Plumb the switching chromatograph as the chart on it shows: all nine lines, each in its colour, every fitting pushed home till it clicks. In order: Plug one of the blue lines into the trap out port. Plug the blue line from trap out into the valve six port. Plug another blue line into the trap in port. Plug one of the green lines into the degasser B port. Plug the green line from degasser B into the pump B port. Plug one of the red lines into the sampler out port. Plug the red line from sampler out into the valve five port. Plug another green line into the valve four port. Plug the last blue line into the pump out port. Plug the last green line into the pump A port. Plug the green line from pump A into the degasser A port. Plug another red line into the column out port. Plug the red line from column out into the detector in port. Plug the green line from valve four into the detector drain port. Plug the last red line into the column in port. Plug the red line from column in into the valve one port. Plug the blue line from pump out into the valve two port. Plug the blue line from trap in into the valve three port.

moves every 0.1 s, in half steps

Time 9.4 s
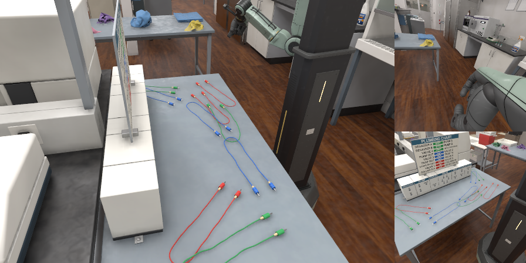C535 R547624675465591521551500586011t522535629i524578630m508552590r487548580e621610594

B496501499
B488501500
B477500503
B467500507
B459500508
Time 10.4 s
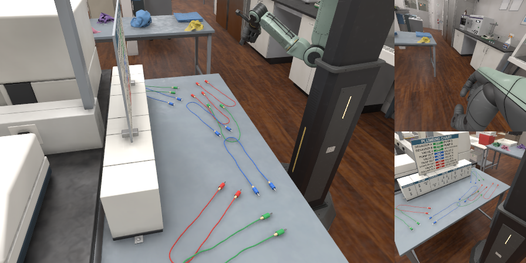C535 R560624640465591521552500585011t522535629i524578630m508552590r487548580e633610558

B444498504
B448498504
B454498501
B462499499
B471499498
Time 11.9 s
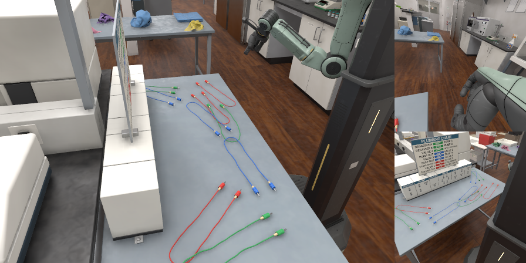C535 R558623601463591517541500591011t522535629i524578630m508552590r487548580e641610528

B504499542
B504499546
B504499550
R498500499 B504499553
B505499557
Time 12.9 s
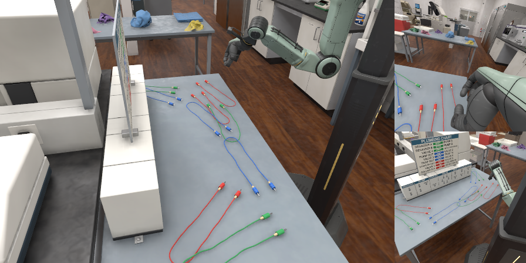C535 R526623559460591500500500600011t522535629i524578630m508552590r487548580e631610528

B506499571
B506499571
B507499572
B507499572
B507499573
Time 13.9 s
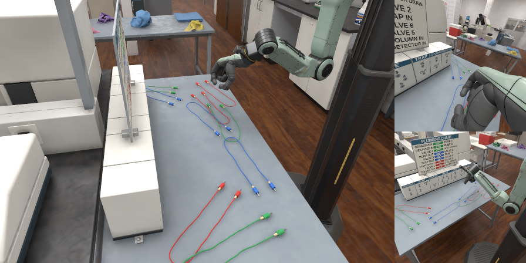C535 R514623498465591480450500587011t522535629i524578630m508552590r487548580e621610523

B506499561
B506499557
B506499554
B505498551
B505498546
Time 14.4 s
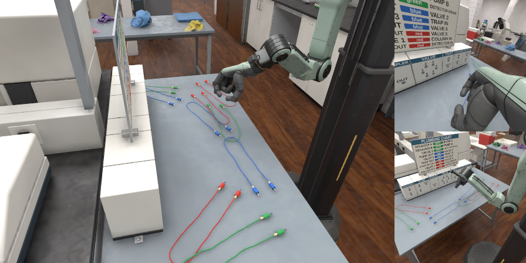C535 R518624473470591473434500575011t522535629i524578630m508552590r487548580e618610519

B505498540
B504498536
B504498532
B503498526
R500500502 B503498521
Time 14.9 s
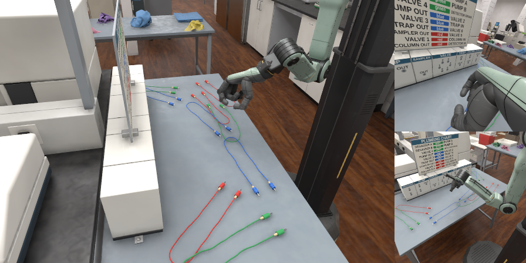C535 R523624460473591470426500567011t522535629i524578630m508552590r487548580e616610517

B502498514
R500498502 B502498509
B501498504
hold
hold
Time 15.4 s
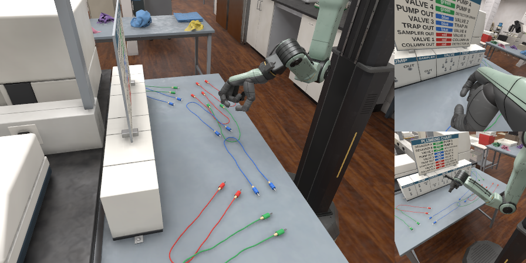C535 R524623456474591469424500564011t522535629i524578630m508552590r487548580e616610516

B500500500
R500508500e500508500
R500524500e500524500
R500538500e500538500
R500542500e500542500
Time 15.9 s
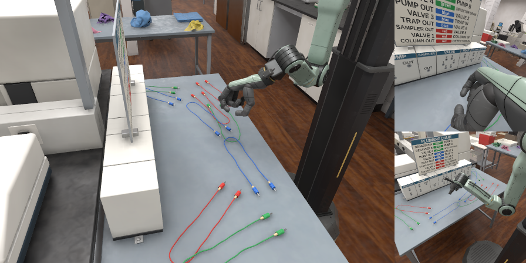C535 R524628456474591469423500564011t522535629i524578630m508552590r487548580e616615516

R500540500e500542500
R500530500e498534500
hold
R500502500
hold
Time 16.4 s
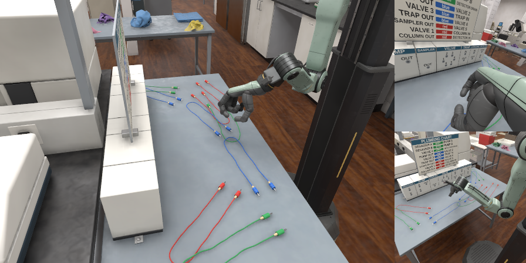C535 R524634456474591469424500564011t522535629i524578630m508552590r487548580e616621516

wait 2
E500498
E498484
E495462
E492446
E493450
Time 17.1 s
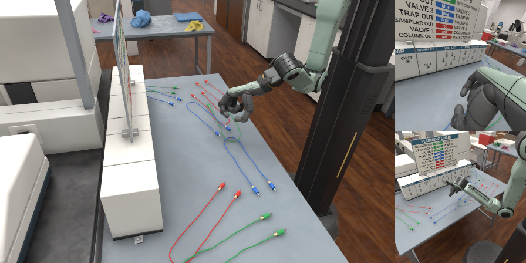C535 R524635456474591469424500564011t522535629i524578630m508552590r487548580e616621516

hold
hold
hold
hold
hold
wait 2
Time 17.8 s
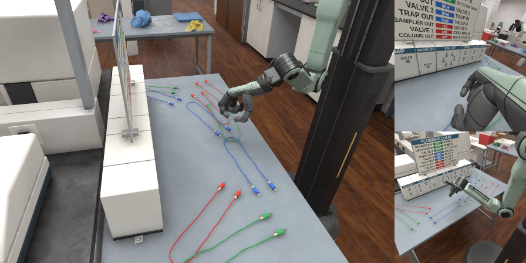C535 R524635456474591469424500564011t522535629i524578630m508552590r487548580e616621516

R492500513503498496500t500501500i500499500
R481500527505494493500
R467502549508488489500
R458502566509484485500
R454502575511480486500
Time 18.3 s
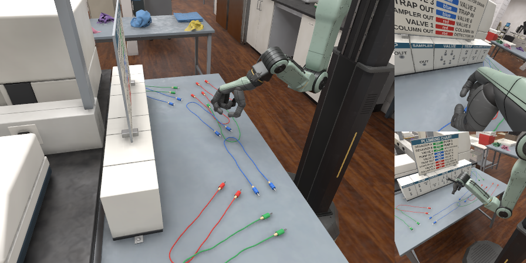C535 R518635466484595472418504558010t522536629i524577630m508552590r487548580e615621515

R456502578511478486500
R458504578510478488500
R458504580510476490500
R457506582510472490500
R455506583510470492500
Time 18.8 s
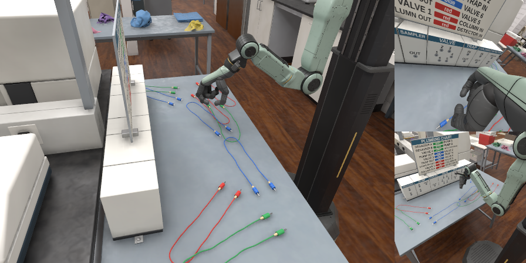C535 R507637488503598479408511537010t522536629i524577630m508552590r487548580e607621513

R453508585509466493500
R448510586507462495500
R444510590507458497500
R437510593506456499500
R433512592502456498500
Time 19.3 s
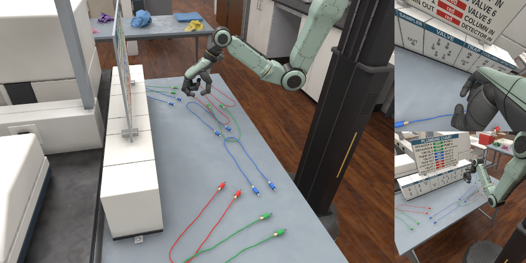C535 R493639513514598488401514501010t522536629i524577630m508552590r487548580e591618517

R432514590500456500500
R433514584498458500500
R436512576496460501500
R446510568492466501500
R457510561490472500500
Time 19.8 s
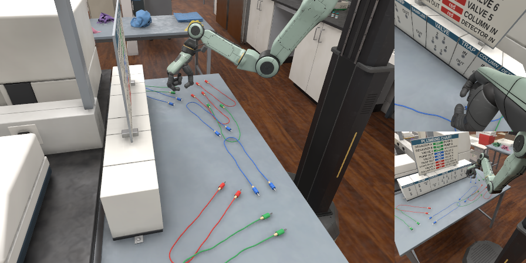C535 R475643535520598490408515463010t522536629i524577630m508552590r487548580e568608530

R462510556490474500500
R469510551489478502500
R480508543487480502500
R489508539486482500500
R491508539486484500500
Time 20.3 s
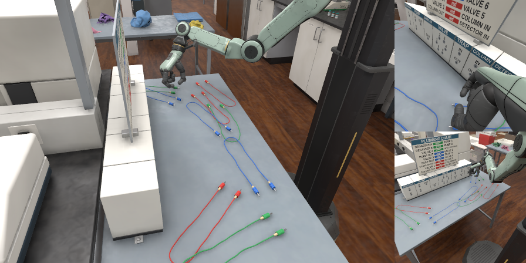C535 R468646548523596483419509442010t522536629i524577630m508552590r487548580e554596543

R491508537486484502500
R494506533484486501500
R499504530484488499500
R502502521490492500500
hold
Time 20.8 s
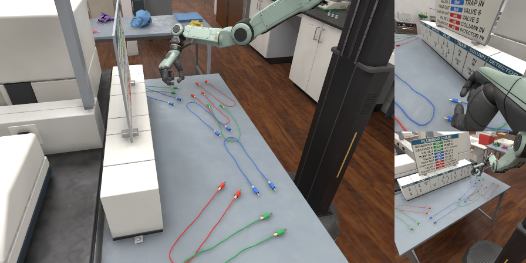C535 R467647556526593472427500432010t522536629i524577630m508552590r487548580e545583554

hold
hold
hold
B502500500
B511500500
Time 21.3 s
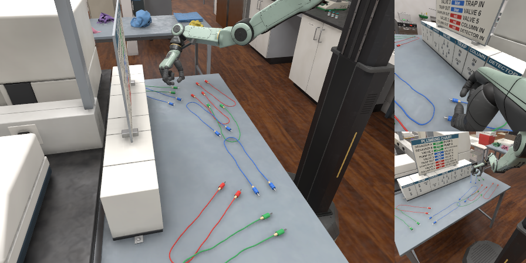C535 R467647556525593473427500432010t522536629i524577630m508552590r487548580e545583554

B524500500
B533500502
B533500503
B525500503
hold
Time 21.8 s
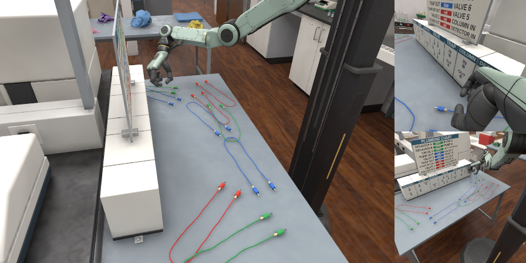C535 R452648554526593473427501432010t522536629i524577630m508552590r487548580e531583552

hold
hold
R502498500
hold
hold
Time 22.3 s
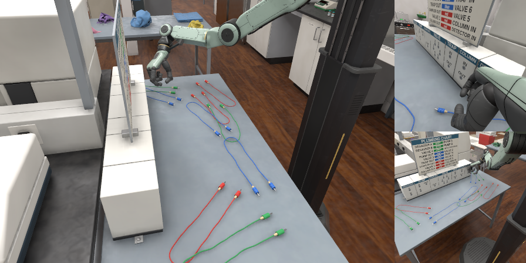C535 R452647554525593473427500432010t522536629i524577630m508552590r487548580e531583551

hold
hold
R502500500
R498512500e500512500
R498530500e500530500
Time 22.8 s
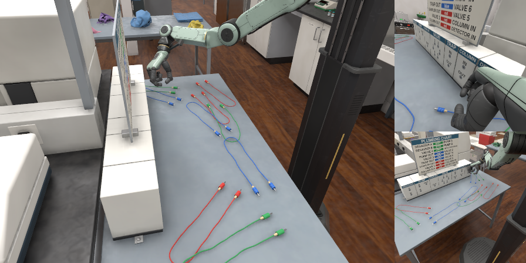C535 R453648554525593473427500432010t522536629i524577630m508552590r487548580e531584552

R500542500e500540500
R500542500e500542500
R500532500e500540500
R500518500e500526500
hold
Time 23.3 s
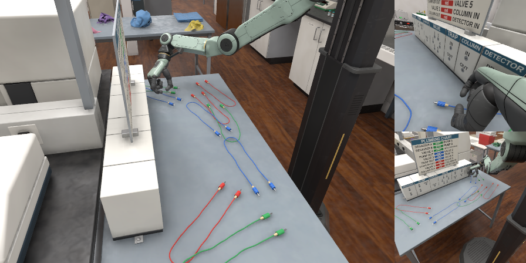C535 R453658554526593473427500432010t522536629i524577630m508552590r487548580e531594552

hold
hold
hold
R500502498
R506506491500502500500
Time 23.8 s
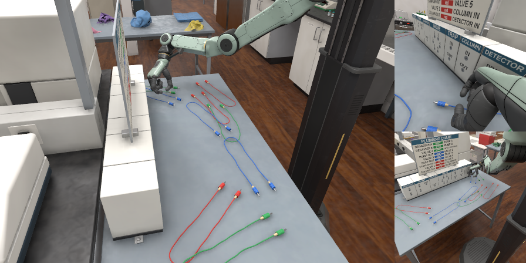C535 R453658554526593473427500432010t522536629i524577630m508552590r487548580e531594552

R515510484500504500500
R527522472500506500500
R534534465500506500500
R530542469500504500500
R518544481
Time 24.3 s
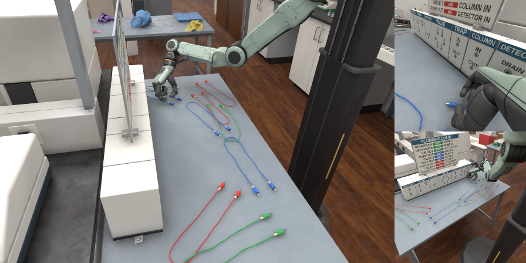C535 R458664548524593472424500435010t522536629i524577630m508552590r487548580e540606545

R508536491498502500500
R503528496
R500516500
R500508500
R500506500
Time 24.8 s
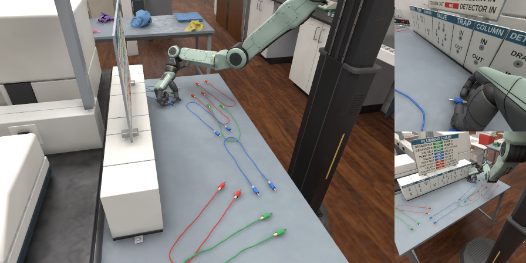C535 R460671546524593471423500436009t523536628i524577630m508552590r487548580e541606545

hold
Rt499499501
hold
Rt498499501
hold
R500504500t499500501i500499501
Rt499504500i500496500
Ri500495500
Rt499504500i500495500
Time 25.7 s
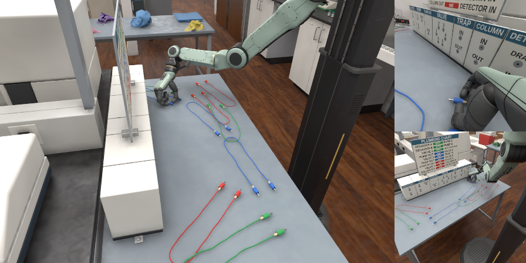C535 R460671546524593471423500436005t523539628i524574630m508552590r487548580e541606545

Ri500495500
Ri500495500
Ri500495500
Rt499499500i500499500
Rt500502499i501498498m500500498r500500498
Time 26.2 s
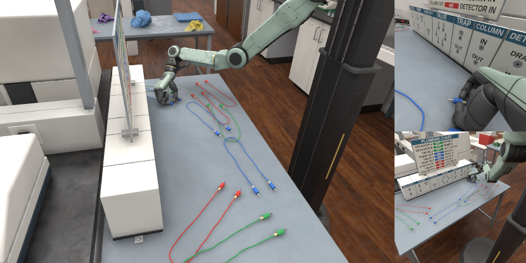C535 R460671546524593471423500436001t523540628i524568631m508552590r487548580e541606545

Rt500504498i501496497m500499496r500500496
Rt500505498
Rt500506498i501495498m500500496r500500496
R500502498t500508498i501493498m500500496r500500497
R500498498t500509497i501493497m500500496r500500497
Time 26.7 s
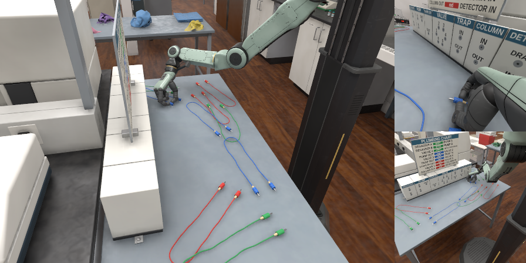C535 R460671546524593471423500436000t523541628i525567630m508552584r487548574e541606545

R502490498i501493497m500500496r500500497
R502476500i501493497m500500496r500501497
R500462500502502498500t500505498i500496498m500500496r500501497
R499450496505506495500t500504499i500496499m500500496r500501497
R498448487510516490500t501505498m500501497
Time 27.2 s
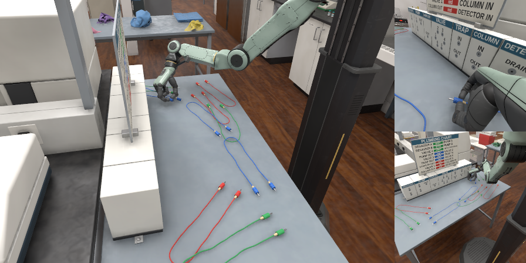C535 R460663545525593472422502438000t523541628i525567630m508552578r487549570e542608543

R498458477517530483500t501506497i501494497r499501498
R499472469522542477500t501507496i501493496m500502499r499502499
R502480466524554478500t501508496i502492496
R505484462523560482500t501510496i502491496
R507486461521566485500
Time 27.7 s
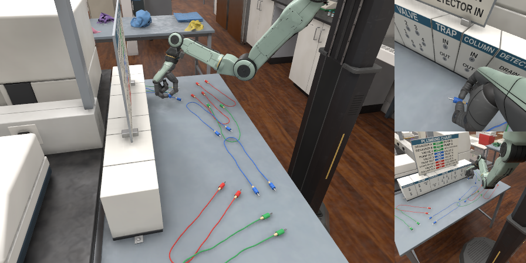C535 R460655538531593478406526479000t523542628i525567631m508554576r486551568e549616532

R509486461518570491500
R509488461515570495500t501510495i501491495
R507488461514572498500
R505490460513572504500
R507494461511568508500
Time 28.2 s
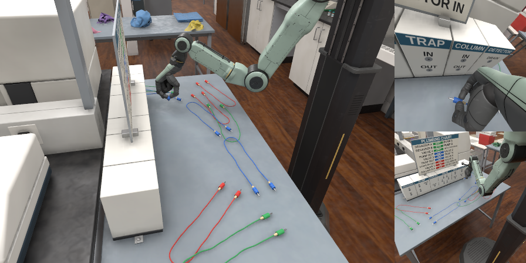C535 R462652527517595474416528547000t523542629i525567631m508554576r486552568e558623519

R505496460508566512500
R503496460508564514500
R503496460509562518500
R505498460508560522500
R503502458510558526500
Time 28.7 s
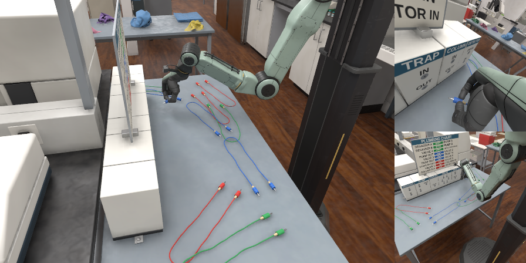C535 R462650518490597479451514586000t523542629i525567631m508554576r486552568e566626509

R501506460509554528500
R492514462508544526500
R477526472505526517500
R469530482503512509500
R473524493
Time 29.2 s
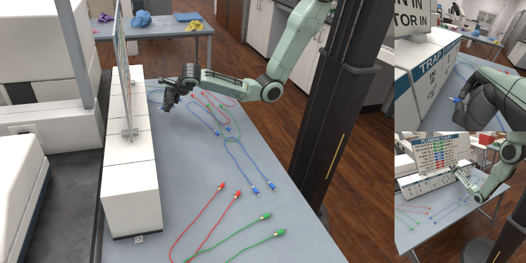C535 R457655509464593495486500599000t523542629i525567631m508554576r486552568e566626503

R484514497500502500500
R494506499i502492496r500500499
R500500498t500506497i501495498m500500499
Rt500505497i501496498
Ri500496498
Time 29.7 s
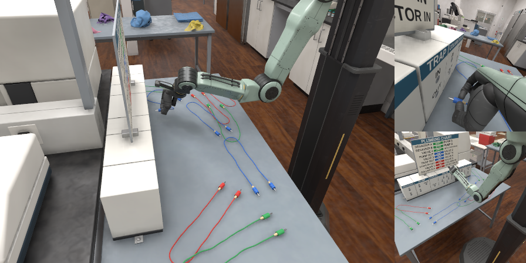C535 R455657508464593495487500599000t523542629i525567631m508554575r486552567e564625503

R498500500
R492500499t500505498m500500501
R485500495
R475500494
R471502493500502500500
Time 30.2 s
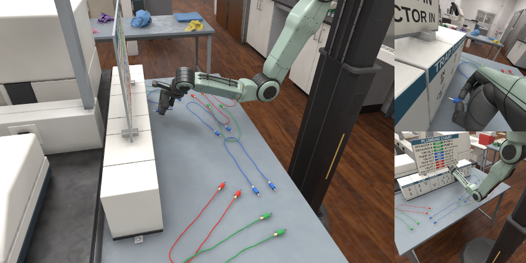C535 R452657507464593495487500599000t523542629i524567631m508554576r486551567e561624502

R477500494
R485500495
R486498498
R490498498
R494500499
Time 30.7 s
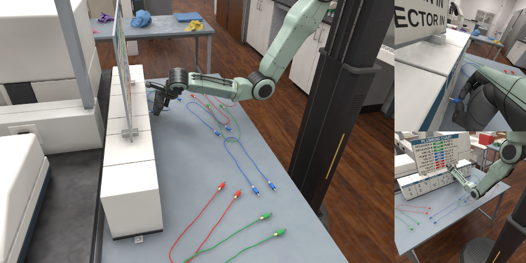C535 R447657506464593496488500599000t523542629i524567631m508554576r486551567e557622501

R496500499
hold
Rt501506497i501494497r500500501
Rt501507497i501493497
Rt502508496
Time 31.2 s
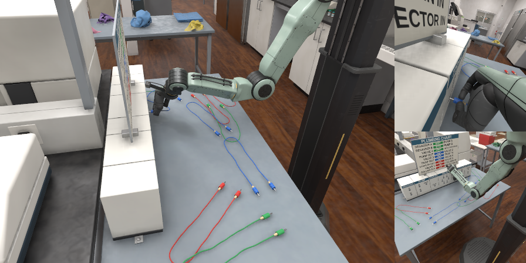C535 R447657506464593496488500599000t522542628i524567631m508554576r486551567e557622500

R498500500500498500500t502512494i502489494m500500501
R498498500500494500500t503519490i504482489m500499501r500500501
R496498499500494500500t504523487i505479486
R492498499r501500500
R487500496t504523486i505478485m500501499r500500499
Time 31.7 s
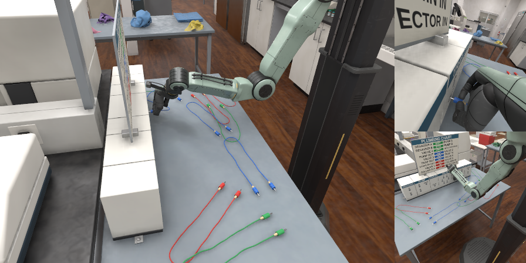C535 R446657506464593494485500599000t522543628i524567631m508553577r486552569e557622501

R481498495
R479498494
R477496494
R475498492500498502500
hold
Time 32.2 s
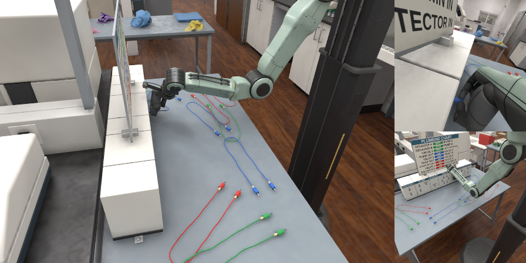C535 R443657505464593495485500599000t521543628i524567631m508554576r486551568e554620500

Rt504522487i505477484
hold
hold
Rt503514493i503485491
R487498494t501502499i501497499
Rt501499500i499500500
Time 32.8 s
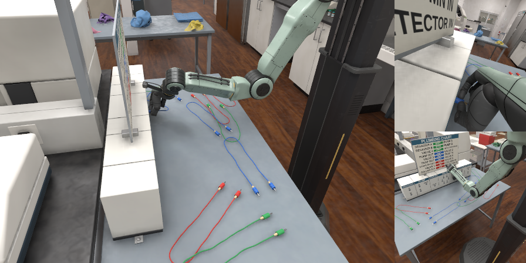C535 R443657505464593494485500599000t519544628i526568632m508554576r486551568e554620500

Ri499501500
R496502497t501498500i499500499
Rt500498500i500501500
Rt500495500i500503499
Ri499507499m500499505r500498505
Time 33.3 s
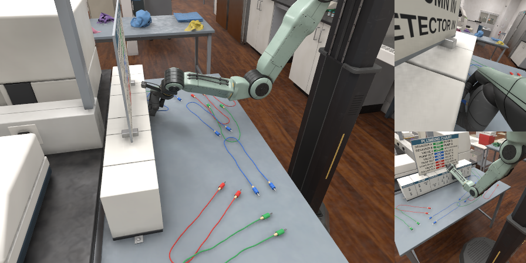C535 R442656505463593494484500599001t521542628i524570632m508554576r486551568e553620500

Rt501497501i499507499m500500507r501497507
Rm500500507r501497508
R502498502m500500507r500499507
R504500503t501500500i500499500m500499506r500500505
R506500501t501500500i500498500m500499505
